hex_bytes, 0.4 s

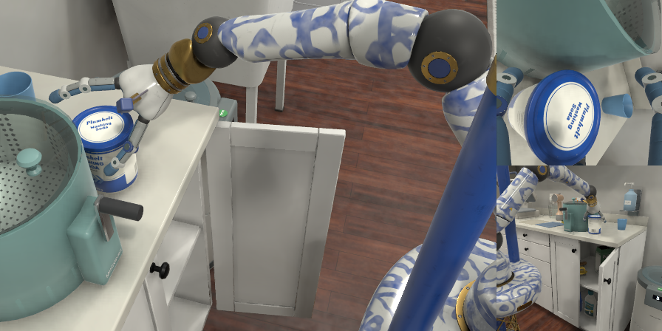R -244 629 672, -80 59 -7, -37 -40 84, 142, tips 0 -80 147, 69 40 147, -69 40 147. Camera 1654, 0 73 68, 100 -1 0

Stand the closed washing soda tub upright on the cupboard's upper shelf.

81E80D8298008008000A48008488027C87E27FD8347E77FD
